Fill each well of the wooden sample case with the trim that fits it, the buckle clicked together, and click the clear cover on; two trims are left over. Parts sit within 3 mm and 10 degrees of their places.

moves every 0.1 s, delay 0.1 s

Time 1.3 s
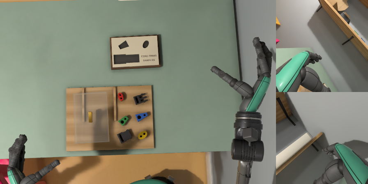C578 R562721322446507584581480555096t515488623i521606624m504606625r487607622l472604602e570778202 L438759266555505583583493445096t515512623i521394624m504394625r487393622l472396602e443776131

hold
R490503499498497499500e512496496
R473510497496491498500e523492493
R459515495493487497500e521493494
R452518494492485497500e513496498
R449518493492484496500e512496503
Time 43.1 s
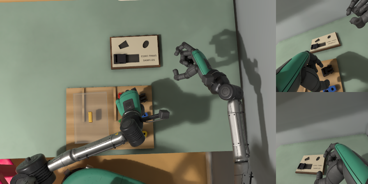C578 R532801339419559506507500600027t517518607i516576607m506543574r490540566l479539559e574770228 L505822312522597509535500406025t515481624i515425626m506456574r490460566l479461560e427800251

L498516504
L500510501500501500500
hold
hold
hold
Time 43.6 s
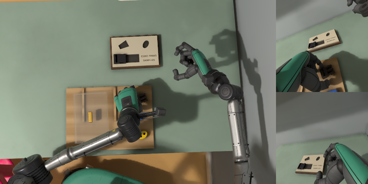C578 R532801339419559506507500600027t517518607i516576607m506543574r490540566l479539559e574770228 L504828314522597508533500406025t515481624i515425626m506456574r490460566l479461560e425800250

hold
Lt500497500i500503500
Lt500495500i500506500
Lt500495500
Lt500495500i500506500
Lt500496500i500506500
Lt500496500i500506500
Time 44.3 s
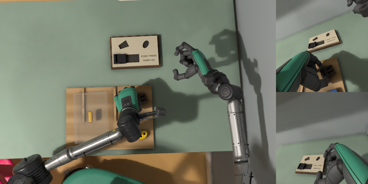C578 R532801339419559506507500600027t517518607i516576607m506543574r490540566l479539559e574770228 L504828314522597508533500406015t516475625i515433626m506457574r490460566l479461560e425800250

Lt500498499i500503499
Lt500492498i501508497m500500498r500500498l500500499
Lt501487497i502513496m500500497r500500497l500500497
Lt501485496i502514496m500500497r500500497
Lm500500497r500500497l501500497
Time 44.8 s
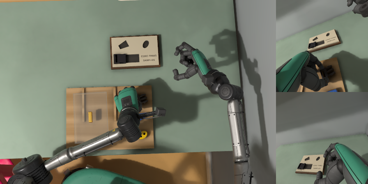C578 R532801339419559506507500600027t517518607i516576607m506543574r490540566l479539559e574770228 L504828314522597508533500406013t515474624i516435625m506456572r490460563l479461557e425800250

Lm500500497r500500497
Lm500500497r500500497l501499498
Lm500500497r500500497l500500498
hold
Lm500500497r500499497l500500498
L500499500
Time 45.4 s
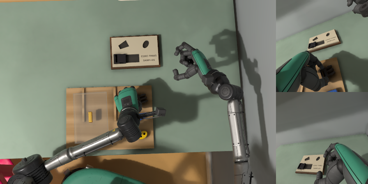C578 R532801339419559506507500600027t517518607i516576607m506543574r490540566l479539559e574770228 L504828314522597508533500406013t515473624i515434625m506456567r490460559l479460554e425800250

L500492500m500500497l500499498
L500485499
L498483495500505499500m500499498r499499499l500499499
L496486490500511500500e482497508
L495491487500516500500e474496508
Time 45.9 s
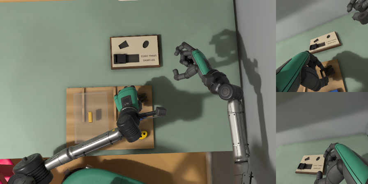C578 R532801339419558506507500600027t517518607i516576607m506543574r490540566l479539559e574770228 L504823313523597507529500404013t515473624i515434625m506456563r490459557l478459551e423800252

L495495486500519500500r500498499l500499500
L494499485499520500500
L494500484499519500500
L495499485499519500500
L495499485499519499500
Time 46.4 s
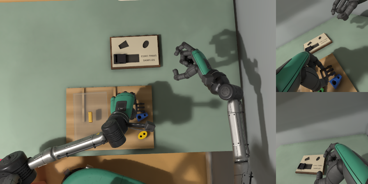C578 R532801339419559506507500600027t517518607i516576607m506543574r490540566l479539559e574770228 L501821305524597500497500400013t515473624i515434625m506455563r490457556l478458551e410798252

L494499485500520499500
L494499484500519500500
L495500484499519500500
L495500484499519500500
L495500485500520499500
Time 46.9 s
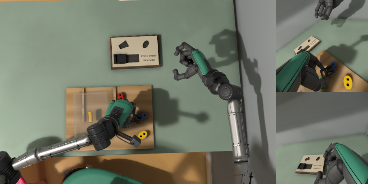C578 R532801339419559506507500600027t517518607i516576607m506543574r490540566l479539559e574770228 L499821297522597491464500407013t515473624i515434625m506455563r490457556l478458551e399795252

L495500485500520499500
L495500485499519500500
L495500484499519500500e483488506
L495500484499519500500
L495501485500519500500
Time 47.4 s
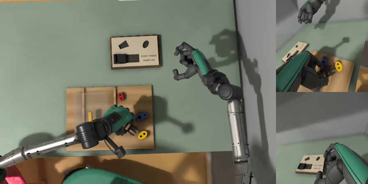C578 R532801339419559506507500600027t517518607i516576607m506543574r490540566l479539559e574769228 L496821288518597484435500424013t515473624i515434625m506455563r490457556l478458551e390790254

L495502484500518499500
L495504484499516499500
L496503489499510500500
hold
hold
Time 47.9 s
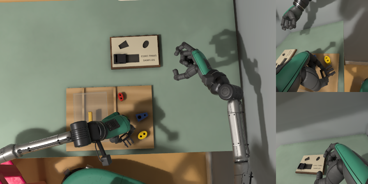C578 R532801339419559506507500600027t517518607i516576607m506543574r490540566l479539559e574769228 L494822282514597480418500443013t515473624i515434625m506455563r490457556l478458551e386787254

hold
L500506502500501500500
L499511503500502500500
L498513502500502500500
L499510502500502500500
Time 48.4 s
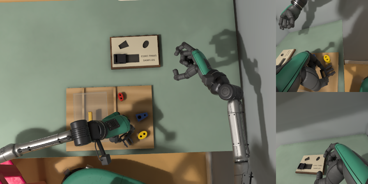C578 R532801339419559506507500600027t517518607i516576607m506543574r490540566l479539559e574769228 L494825282513597480417500444013t515473624i515434625m506455563r490457556l478458551e386787254

L499506501
hold
hold
hold
R495502494500492498500t500502500i500499500 L500500500t501493498i501507498
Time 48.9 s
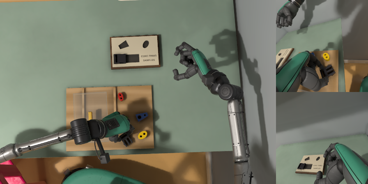C578 R532801339419559506507500600027t517518607i516576607m506543574r490540566l479539559e574769228 L494827283513597480416500445013t515473624i515434625m506455563r490457556l478458551e386787254

R491505488500484496500t500505499i501496499m500500498r500500498l500500499 Lt499500500i500501500
R488506485501480495500t500502500i500499500m500501500r499500500l500500501 Lt500501500i500499500
R488506485502480495500t500499500m500500501r500500501l500500501 L500498500t500501500i500498500
R488505485502480495500t500498500r500500501 L500490500t500502500i500498500
R488505485502480495500e492492513 L499479501499499499500t500502500i500498500
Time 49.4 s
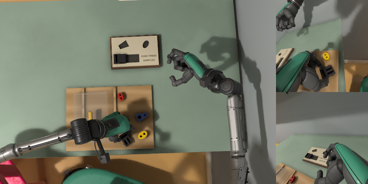C578 R527804332426565483476498597025t517519606i516574607m506544574r490540566l479539560e570769233 L494826283513597480416500445017t515476624i515432625m506455563r490457556l478458551e386787254

R487505484502480495500e491492513 L494468506496496496500t500504500i500495500m500501504r500502504l501502502
R488505484502480495500 L487460512493492493500m500501506r500501503l500501503
R487505484502480495500 L482453517491490490500m500500506r500502507l501502505
R487506484503480495500 L480450518489489488500m500500506r500501505l500501504
R487506484503480496500 L480448519488488488500t500501500m500500505r500500504
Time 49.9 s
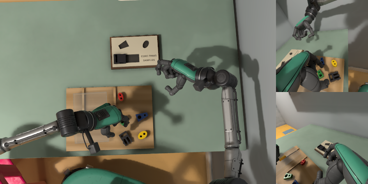C578 R522807323441572463444498583025t517519606i516575607m506543575r490540566l479539560e565766239 L488806288529591471424503435023t515479624i515427625m506456570r490459563l478460556e378780255

R487506484503480496500 L481448518488488488500m500500504r500500502l500500502
R487506484504481496500 L481448518489488488500r500500502
R487506483504480496500 L480449518489488488500l501500502
R487505483504480497500 L480449518488488489500r500500501
R487505483504480497500 L481450518488489489500
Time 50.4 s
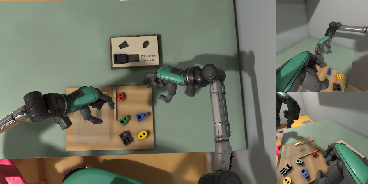C578 R516811314461578451419497559025t517519606i516575607m506543575r490540566l479539560e559765243 L479779297553576463440503420023t515480624i515427625m506456574r490459565l479461559e369771253

R487506483505480497500 L483455516490490490500
R488506483505480497500 L486464512492492491500
R487505483504480498500 L492479507495495495500
R487505482504480498500 L497492503
R487506482505481498500e497500502
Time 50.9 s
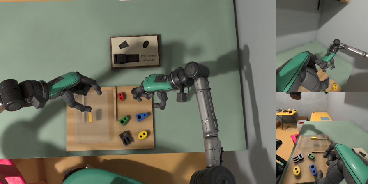C578 R511814305483583448404497527025t517519606i516575607m506543575r490540566l479539560e554765245 L473764302566565462450500413023t515480624i515427625m506456574r490459565l479460559e366767253

R487506482505481499500
R488506482505480499500
R487506482505480499500
R487506482505480499500
R487505482505481500500
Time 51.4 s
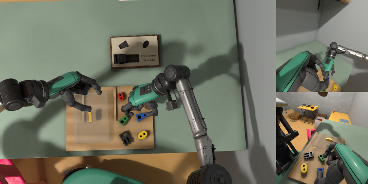C578 R505818296502588453400498493025t517519606i516575607m506543575r490540566l479539560e553766246 L473764302566565462450500413023t515480624i515427625m506456574r490459565l479460559e366767253

R488506481505480501500
R488506481505480501500
R488506481505480501500
R488506481505481501500e499501500
R488506481505481501500
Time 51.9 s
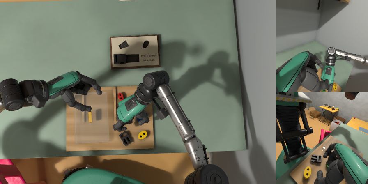C578 R500821288514592463407499462025t517519606i516575607m506543575r490540566l479539560e551768245 L473764302566565462450500413023t515480624i515427625m506456574r490459565l479460559e366767253

R489505483505482502500
R493503488503488501500
hold
R500500500
hold
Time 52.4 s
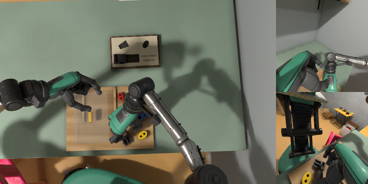C578 R497823283519594472417500444025t517519606i516575607m506543575r490540566l479539560e551769245 L473764302566565462450500413023t515480624i515427625m506456574r490459565l479460559e366767253

hold
R495509499500501500500 L500499499
R490518499500502500500
R491523499
R495520500
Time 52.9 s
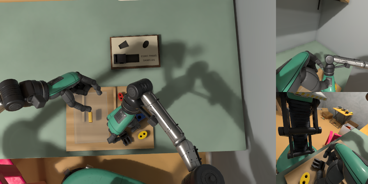C578 R494828282519594471416500446025t517519606i516575607m506543575r490540566l479539560e548771245 L473764302566565462450500413023t515480624i515427625m506456574r490459565l479460559e366767253

R499512500
R499504500
hold
hold
L500500500
Rt500505500i500495500 L500508506500498500500t500495500i500505500
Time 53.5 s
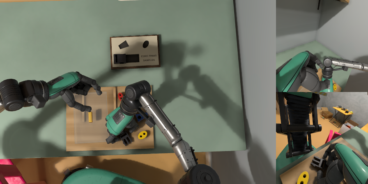C578 R494832282519594471416500446025t517519606i516575607m506543575r490540566l479539560e547772245 L473764302566565462450500413023t515480624i515427625m506456574r490459565l479460559e366767253

L499523517500494501500t500489500i500511500
Ri500495500 L499537526501490502500t500489500i500511500
Ri500495500 L498543531501488502500t501490498i501510497
Rt501501500i501495500 L498545532501487502500t500501500i500502500
Rt501502500i501495500 L498547533501487502500t500501500i500501500
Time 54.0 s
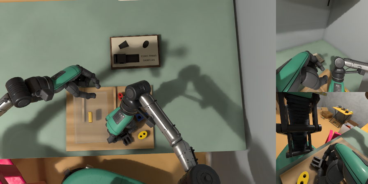C578 R494832282519594471416500446016t517524606i517567608m506543575r490540566l479539560e547772245 L473781315569567473464499407004t516467623i516440624m506456574r490459566l479460559e368772251

Rt501503500i501495500 L499547534501486502500t501486496i502515496m500500498r500500499l500500499
Rt500501500i500498500 L499547534501486503500t500500501i500500501m500500501r500501501l500501500
R500496500t500508497i501492496m500500498r500500499l500500498 L499546534501486503500t500497500i500502500m500500501r500501500
R501489500t501517493i503484491m500500497r500500497 L499546533501487503500t499506502i498492502r500500501l500500501
R501481503500503501500t502524488i504478486m500500497l501500497 L499547533501487502500i499495501
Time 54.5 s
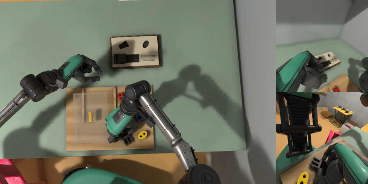C578 R494830283519594471416500446014t517526607i518565608m506544573r490540565l479539559e547771245 L472804333571570489486498401000t515465624i516443625m507456574r490460566l479461559e376782251

R502476508500507500500i504478486m500500497r500500497 L499546534502486502500
R503479515500512500500t503525487i504476485m500500497r500500497l501501497 L499543532502487502500
R504487521500517500500m500500497r500500497 L499537527501489503500
R505494524499520500500t503525486m500500497r500500497l500500498 L499526519501492502500
R505497526500521500500t501522488i504480489m500500497r500500497l500500498 L500512510
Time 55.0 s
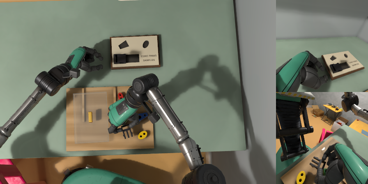C578 R495822290512594468406500466013t518525609i518564608m506544568r490540560l479540555e550769245 L472824347569572503505499400005t515468624i515439626m507456574r490460566l478461560e388790252

R505498526500521500500t500519490i503483491m500500497l500500498e502495502
R505499525500521500500t501520489i504482490m500500497r500501497l500501498e503495502
R505500525500520500500t501522487i504480488m500500497l500501498
R505501525501520500500t501524486i504479487m500501498
R505500526501521500500i505478486r500501499l500501499
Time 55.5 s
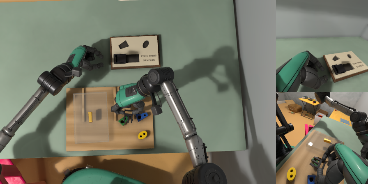C578 R496821303500594465400500501013t518526608i519565609m506544563r490541557l478541551e550767246 L472825348569572504506500400005t515468624i515439626m507456574r490460566l478461560e389791252

R505500525501521500500t502525485i503477485m500501499r499502499
R505500525500521500500
R505500525500521500500
R505499525501521500500
R505499525501521500500
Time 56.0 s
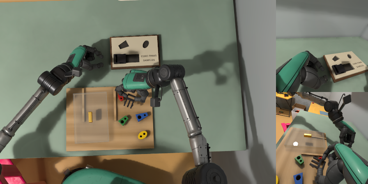C578 R498821316487594467407500537014t518526608i518565609m506545562r490543556l478542551e550767246 L472825348569572504506500400005t515468624i515439626m507456574r490460566l478461560e389791252

R505500525501521500500
R504500525501521500500
R504500525501521500500
R504499525500521500500
R504499525500521500500e500495502
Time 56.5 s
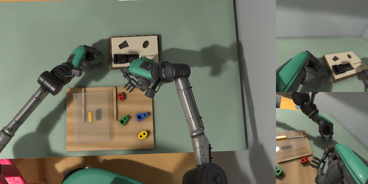C578 R500822329476594474427500568014t518526608i518565609m506545562r490543556l478542551e550766247 L472825348569572504506500400005t515468624i515439626m507456574r490460566l478461560e389791252

R505499524500521500500
R505500524501521499500
R504501524501521499500
R504500525501520500500
R504501525500521500500
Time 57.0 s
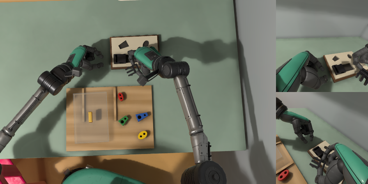C578 R502822342469594485456500590014t518526608i518565609m506545562r490543556l478542551e548764248 L472825348569572504506500400005t515468624i515439626m507456574r490460566l478461560e389790252

R504501524500521500500
R504502524501521499500
R504505524501519499500
R503510524500516500500
R502511518500511500500
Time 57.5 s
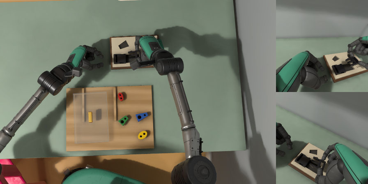C578 R504824355465594495488500599014t518526608i518565609m506545562r490543556l478542551e537761252 L472825348569572504506500400005t515468624i515439626m507456574r490460566l478461560e389791252

R500507509500506499500
R500502502
Rt502524485i504478487
Rt501519488i502482490m500501499r500501499l500501499
Rt501515491i502486493 L501501500
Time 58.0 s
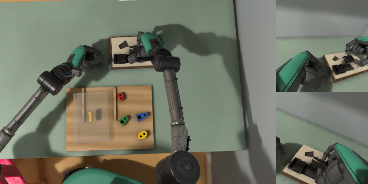C578 R504826357466594497494501600014t518526608i517565609m506545562r490543556l478542551e531759254 L472825348569572504506500400005t515468624i515439626m507456574r490460566l478461560e389790252

R497499494501498500500t500512492i503487494 L506504501
R495501486501497500500t500512493e540513490 L513508503
R497506483500497500500t500513493i503485493m500499501l501499500 L516510502
R497508486t500515493i502483491 L512511501
R497506493t501517491i503481489r500500501 L505508500
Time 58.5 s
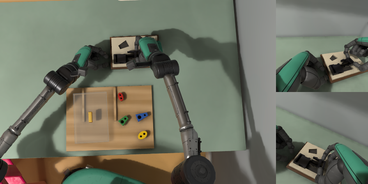C578 R503827353466594497490500600013t518527607i518566610m506545562r490543555l478542550e542762251 L476828349569572504506500400005t515468624i515439626m507456574r490460566l478461560e393792253

R498504498500499500500l500500501 L501503501
R499504501 L500500500
R500505501t501508498i496494498
R501504500t501507499i497496500
R500503500t499494505i496502505m500499512r500497510l501497509
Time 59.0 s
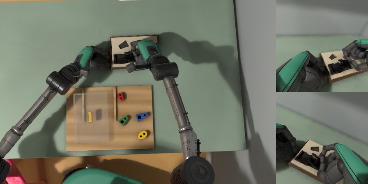C578 R502830352466594496489500599000t518540602i522551603m506545562r490543556l478542551e542764250 L477830349569572504506500400005t515468624i515439626m507456574r490460566l478461560e395793254

Rt500496504i498500504
Rt500498504i499500503
Rt500502501
R500501500500500500500t500505500
R500501500t500505500
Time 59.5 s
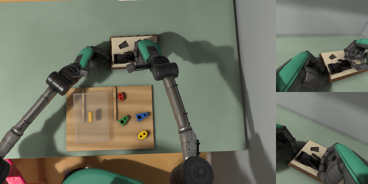C578 R502829352466594497489499599000t517538607i520550606m506544574r490540566l479539560e541764250 L477830349569572504506500400005t515468624i515439626m507456574r490460566l478461560e395793254

R500501500t500505500
Rt501506496i501495498m500500499r500500499l500500499
Rt502513491i502489493m500500497r500500497l501500497
R500500500t502509493i501492494r500500498l501500498
R499496500t501497499i499505499m500500499
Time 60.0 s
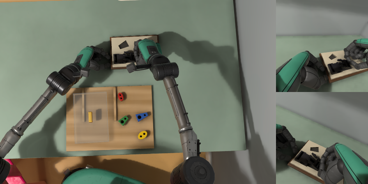C578 R502829352466594497489499599000t517541606i520550607m506544572r490540564l479539558e541764250 L477830349569572504506500400005t515468624i515439626m507456574r490460566l478461560e395793254

R498494498501503502500t499484501i497519501m500500502r500500502l500500502
R494494496504508505500t498479502i497522502m500500503
R492497492506511507500t499483501i497518501m500500502r500500502
R490497492506512508500
R492498493505509507500
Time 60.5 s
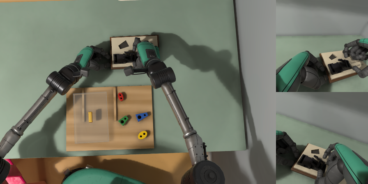C578 R499827351459591508503492600024t516520607i516574608m506544574r490540566l479539560e551767246 L477829349569572504506500400005t515468624i515439626m507456574r490460566l478461560e395793254

hold
hold
R499499500
hold
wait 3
R501503503500501502500
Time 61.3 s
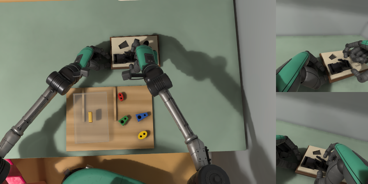C578 R498827350456589512507490599025t517519607i516575608m506544574r490540566l479539560e553768245 L477830349569572504506500400005t515468624i515439626m507456574r490460566l478461560e395793254

R502507506500502503500
R502510505500501503500
R501510502501501503500
R501506501
hold
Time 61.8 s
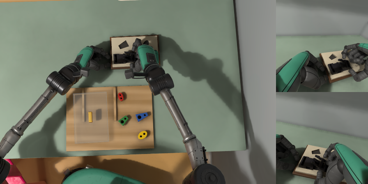C578 R498831352452587513510490599025t517519606i516575608m506544574r490540566l479539560e549770245 L477830349569572504506500400005t515468624i515439626m507456574r490460566l478461560e395793254

hold
hold
Rt500505500i500495500
hold
Ri500495500
Ri500495500
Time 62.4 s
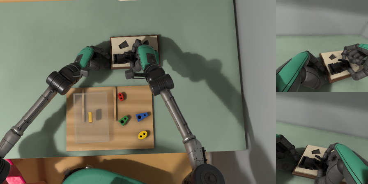C578 R498830352452587513510490599019t517523607i517571608m506544574r490540566l479539560e549770245 L477830349569572504506500400005t515468624i515439626m507456574r490460566l478461560e395793254

Ri501495500
Rt501502500i501495500
Ri500499500
Rt500501499i500498499m500500499r500500499
Rt500504498i501496497m500500497r500500497l500500498
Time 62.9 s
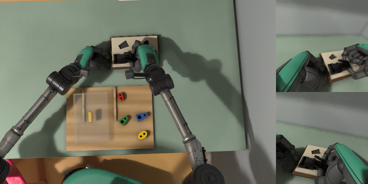C578 R498830352452587513510490599015t517525607i517566608m506544574r490540566l479539560e549770245 L477830349569572504506500400005t515468624i515439626m507456574r490460566l478461560e395793254

Rt500506498i501493497l501500497
Rm500500497r500500497
Rt500506498i501492497m500500497r500500497l501501497
Rm500500497r500500497
Rm500500497r500500497l500500498
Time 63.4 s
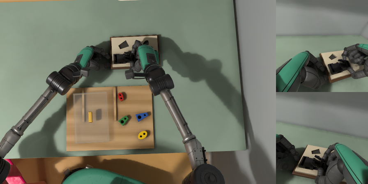C578 R498830352452587513510490599014t517527606i517566608m506544569r490540561l479540555e549770245 L477830349569572504506500400005t515468624i515439626m507456574r490460566l478461560e395793254

Ri502491496m500500497r500501497l500500498
hold
R500498500m500500497r500501498l500501498
R500496500
R501494500498498497500m500501497r500501498l500501498
R502494500495496492500
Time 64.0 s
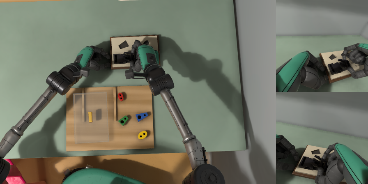C578 R498830352452587513510490599014t517527606i518566608m506544564r490541558l479541552e550769245 L477830349569572504506500400005t515468624i515439626m507456574r490460566l478461560e395793254

R502494500493494488500
R503495500492494486500r499501499l500501499
R504494501491494485500
R504494501491494485500
R502495500493495488500
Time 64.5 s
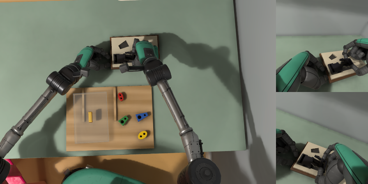C578 R501827351471596498499502600014t517527606i518566608m506545563r490542556l478542551e542762251 L477830349569572504506500400005t515468624i515439626m507456574r490460566l478461560e395793254

hold
R501499500499499498500
hold
hold
R499504500501497500500
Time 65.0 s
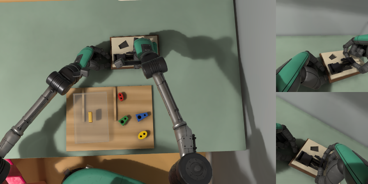C578 R502827351479598492496507600014t517527606i518566608m506545563r490543556l478542551e539760252 L477830349569572504506500400005t515468624i515439626m507456574r490460566l478461560e395793254

R500508500502495500500
R500510500501496501500
R501507500
R500505500
R500503500
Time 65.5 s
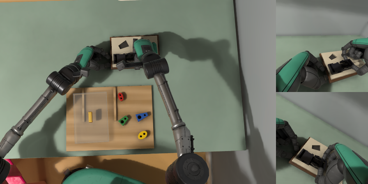C578 R501830351479597492491506599014t517527606i518566608m506545563r490543556l478542551e537761252 L477830349569572504506500400005t515468624i515439626m507456574r490460566l478461560e395793254

R500502500
R500501500
R500502499
hold
hold
